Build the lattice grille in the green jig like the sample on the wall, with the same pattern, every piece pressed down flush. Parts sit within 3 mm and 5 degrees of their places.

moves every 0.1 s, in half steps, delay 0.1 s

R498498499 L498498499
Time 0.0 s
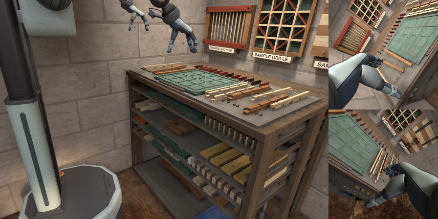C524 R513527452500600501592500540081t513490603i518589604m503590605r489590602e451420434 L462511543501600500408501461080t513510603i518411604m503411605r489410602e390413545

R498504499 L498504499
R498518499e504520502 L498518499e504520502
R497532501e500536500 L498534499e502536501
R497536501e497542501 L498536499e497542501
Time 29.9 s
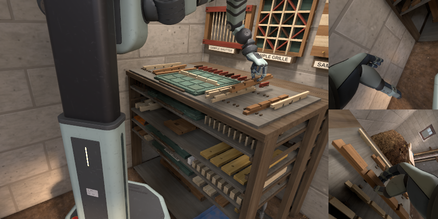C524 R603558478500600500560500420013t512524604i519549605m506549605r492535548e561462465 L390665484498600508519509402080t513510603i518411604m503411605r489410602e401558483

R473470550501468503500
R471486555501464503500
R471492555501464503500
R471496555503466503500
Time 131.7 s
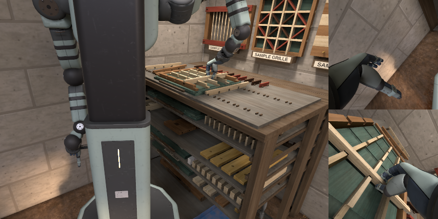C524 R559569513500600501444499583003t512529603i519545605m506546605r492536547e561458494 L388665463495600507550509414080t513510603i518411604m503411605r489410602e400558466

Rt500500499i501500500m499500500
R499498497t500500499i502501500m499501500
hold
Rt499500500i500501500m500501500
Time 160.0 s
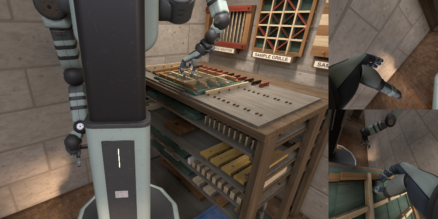C524 R526561493500600500401500515020t513523605i520555605m506555605r492534555e540451508 L388665463495600507550509414080t513510603i518411604m503411605r489410602e400558466

R499514497
R499516497
R499520497
R498522499
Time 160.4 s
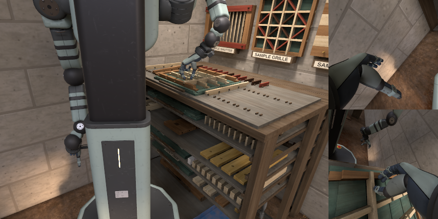C524 R526565493500600500401500515020t513523605i520555605m506555605r492534555e542455509 L388665463495600507550509414080t513510603i518411604m503411605r489410602e400558466

R498528499
R500522500499500502500
hold
hold
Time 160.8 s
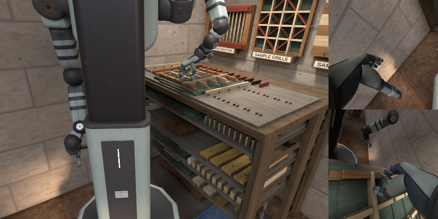C524 R525566493501600500401501516021t513522604i520555605m506555605r492534555e542456510 L388665463495600507550509414080t513510603i518411604m503411605r489410602e400558466

R503512499
R503500499t500502501
R506484502501504503500
R510472506501510503500
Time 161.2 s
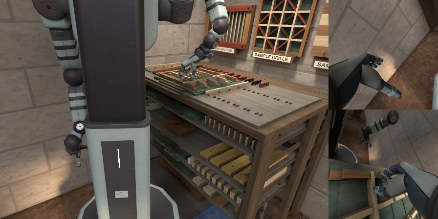C524 R526566493501600500401501515020t513523604i520555605m506555605r492534555e542456509 L388665463495600507550508414080t513510603i518411604m503411605r489410602e400558466

R519474512501520503500
R528486520502528501500t500499499
R536494528502532501500
R539498531500534500500
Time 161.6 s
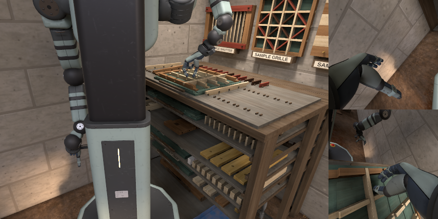C524 R530562497500600500404500529019t513524605i520555605m506555605r492534555e544452505 L388665463495600507550509414080t513510603i518411604m503411605r489410602e400558466

R542498530500536500500
R540498529500536500500
R540498529500536500500
R540498529500536500500
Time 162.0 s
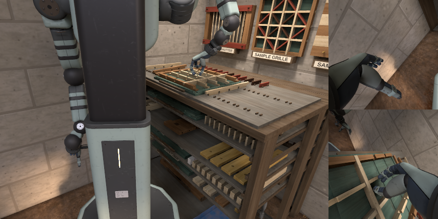C524 R540561504499600500416499554020t513523604i520555605m506555605r492534555e550451501 L388665463495600507550509414080t513510603i518411604m503411605r489410602e400558466

R534500527500534500500
R531500526501530498500
R527500520501524498500
R520498515502518501500
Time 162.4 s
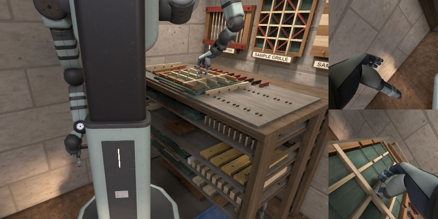C524 R548562510499600500432500573020t513523604i520555605m506555605r492534555e553451498 L388665463495600507550509414080t513510603i518411604m503411605r489410602e400558466

R513498510502512501500
R508500506501508498500
hold
hold
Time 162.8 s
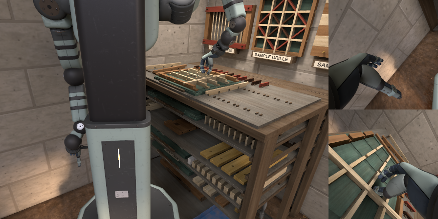C524 R552562513499600500440499580020t513523604i520555605m506555605r492534555e554451496 L388665463495600507550509414080t513510603i518411604m503411605r489410602e400558466

R499498497500500500500
R499498497
hold
R498504499500502500500
R498508499
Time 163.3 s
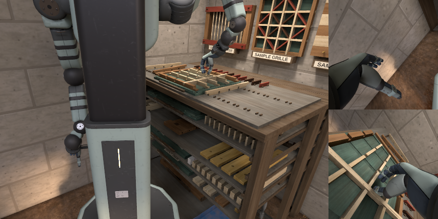C524 R552562513500600500441500581020t513523604i520555605m506555605r492534555e554451496 L388665463495600507550509414080t513510603i518411604m503411605r489410602e400558466

R498510499
R499512497501500498500
R499516497
R498520499
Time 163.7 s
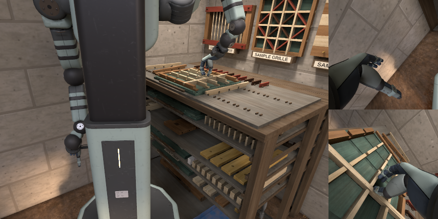C524 R552565513500600500442500581020t513523604i520555605m506555605r492534555e556453497 L388665463495600507550509414080t513510603i518411604m503411605r489410602e400558466

R498522499
R499526497t500501501
R499526497
hold
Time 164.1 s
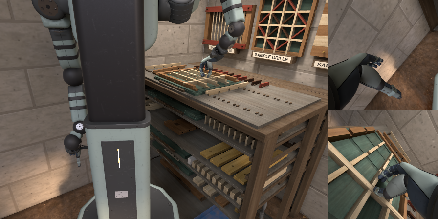C524 R551566513501600501441500581021t512521604i519555605m506555605r492534555e557455497 L388665463496600508550509414080t513510603i518411604m503411605r489410602e400558466

Rt501502501i501501501
Rt502503501i501502501
R503524497
R503516497
R502504496t502503500i500501500m499499500
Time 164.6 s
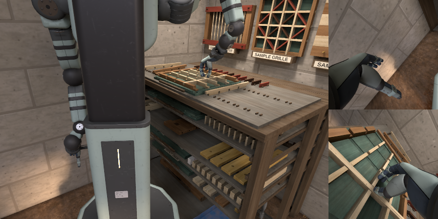C524 R551566513501600500441501581020t512522605i520554605m506555605r492534555e556455498 L388665463496600507550509414080t513510603i518411604m503411605r489410602e400558466

R502484496t501505499i500498500
R505462489t501502500i500499500
R519456465i500499500
R533466440t500499500
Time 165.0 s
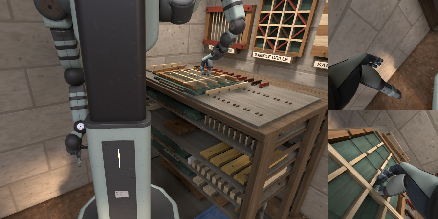C524 R553563513500600500441500581016t513526604i520554605m505555605r492534555e555452497 L388665464495600507550508414080t513510603i518411604m503411605r489410602e400558466

R546480424
R551494417
R550504421
R545510428
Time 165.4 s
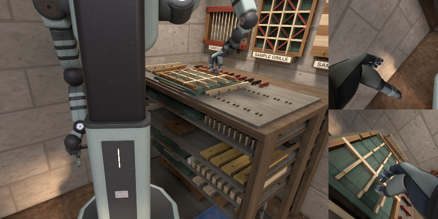C524 R562558497500600500441500581017t513525604i520554605m505554605r492534555e560451489 L388665463495600507550509414080t513510603i518411604m503411605r489410602e400558466

R535518441500500500500
R525524456
R512526475
R505522489500500500500
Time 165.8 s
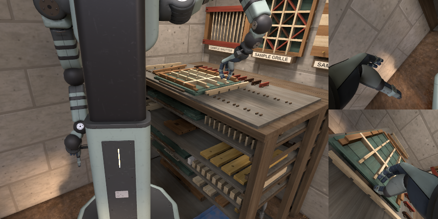C524 R570562484500600500441499581017t513525604i520554605m505554605r492534555e568458482 L388665463495600507550509414080t513510603i518411604m503411605r489410602e400558466

R502512496
hold
hold
hold
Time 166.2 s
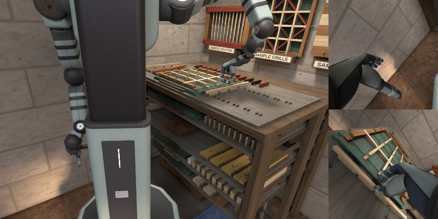C524 R571565483500600500441499581017t513525604i520554605m505554605r492534555e570460481 L388665463495600507550509414080t513510603i518411604m503411605r489410602e400558466

R495504496
R495514496
R495524496
R498528495t500502500i500498500m500499500
R497524497t500505500i500495500m500496500
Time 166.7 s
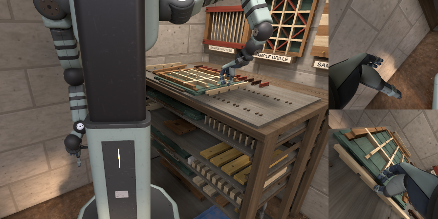C524 R571568482500600500441499581017t513525604i520554605m505554605r492534555e571462480 L388665463495600507550509414080t513510603i518411604m503411605r489410602e400558466

R499518497i500495500
R499510497t500505500i500494500m500496500
Rt500504500i500494500m500496500
Rt500499500i500499500m500496501
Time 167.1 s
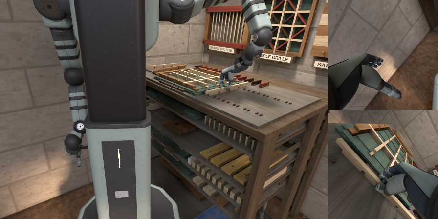C524 R571572482500600500441499581008t513529605i520550606m505551605r492534555e573466479 L388665463495600507550509414080t513510603i518411604m503411605r489410602e400558466

hold
Rt500507498i499495498m500499499
Rt501514496i498492498m500498497r500500498
R498496499t501517495i498491498m500496497
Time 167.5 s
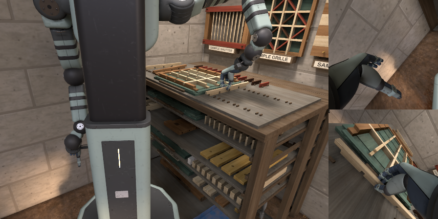C524 R571573482500600500441500581007t513529605i520547606m505548606r492534555e573466479 L388665463495600507550509414080t513510603i518411604m503411605r489410602e400558466

R498486499t501515495i498492497r500500497
R496474498i498491496
R497458497t503513495m500494497r500500498
R498444499r500500498
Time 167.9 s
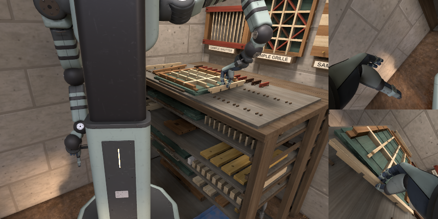C524 R570569482500600500441499581005t512530605i520547606m505549605r492534552e572464480 L388665463495600507550509414080t513510603i518411604m503411605r489410602e400558466

R490434509e468442509
R479430520r500500498e460434507
R458444539501500498500e450440521
R440466562i499492497r500501498
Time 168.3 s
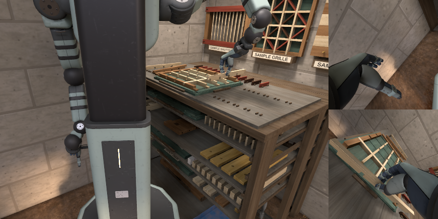C524 R567555486500600500441500581005t512530604i520547606m506549605r492534550e565452482 L388665463495600507550509414080t513510603i518411604m503411605r489410602e400558466

R431484573
R431494573
R431498573r500501498
R432502571
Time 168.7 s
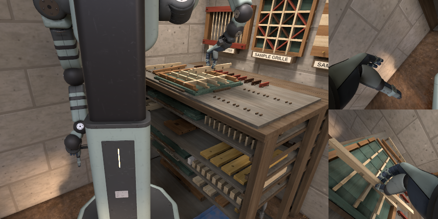C524 R553552502501600500441500581005t512530604i521547606m506549605r492535548e553444491 L388665463495600507550508414080t513510603i518411604m503411605r489410602e400558466

R437506565
R445514555
R459522542
R473528528
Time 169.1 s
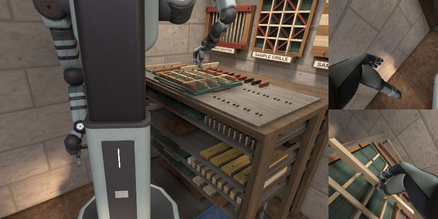C524 R540554517500600500441500581005t512530604i521547606m506549605r492536547e544443499 L388665463495600507550509414080t513510603i518411604m503411605r489410602e400558466

R487526512
R495520502t504514495
hold
hold
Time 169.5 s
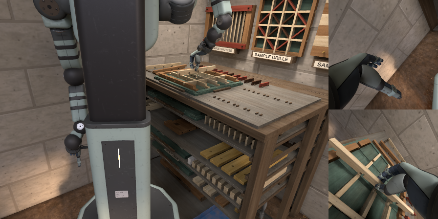C524 R537560520500600501441500581005t513530604i521547606m506549605r492536547e544448502 L388665463495600507550509414080t513510603i518411604m503411605r489410602e400558466

hold
hold
R499504497503510497500
R499510497506520496500
R499510497505514498500
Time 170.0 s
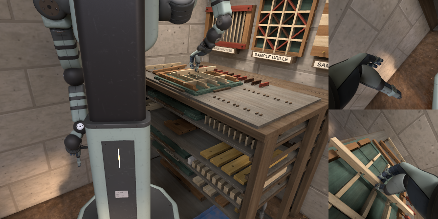C524 R537560520501600502444499583005t513530604i521547606m506549605r492536547e545449503 L388665463495600507550509414080t513510603i518411604m503411605r489410602e400558466

R498508499
R498506499
hold
hold
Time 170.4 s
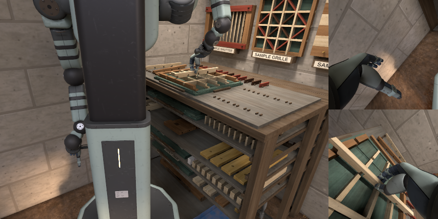C524 R538563520502600504449498586005t513530604i521547606m506549605r492536547e547451503 L388665463495600507550509414080t513510603i518411604m503411605r489410602e400558466

hold
R499502497
R499504497501500503500
R499504497
R499504497
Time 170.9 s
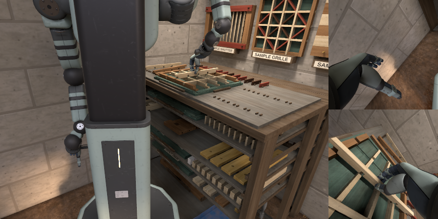C524 R538563520501600504449497586005t513530604i521547606m506549605r492536547e548452503 L388665463495600507550509414080t513510603i518411604m503411605r489410602e400558466

hold
R496500498
hold
R499498497
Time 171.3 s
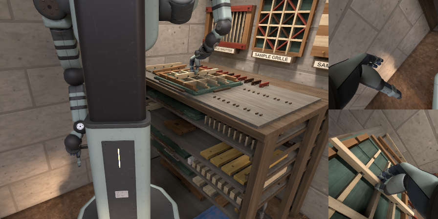C524 R537564520501600504449497586005t513530604i521547606m506549605r492536547e549453503 L388665463495600507550509414080t513510603i518411604m503411605r489410602e400558466

hold
R499500497
R499504497
R498506499498500499500
R498506499495500496500t504514496m499494497
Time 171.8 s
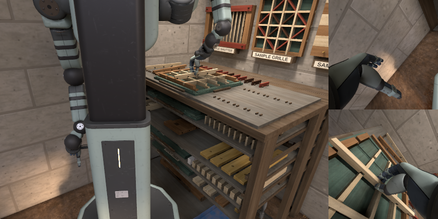C524 R537565520501600504449497586005t513530604i521547606m506549605r492536547e549453503 L388665463495600507550509414080t513510603i518411604m503411605r489410602e400558466

R498504499487500488500
R497504501482500486500
R496504500487500490500
hold
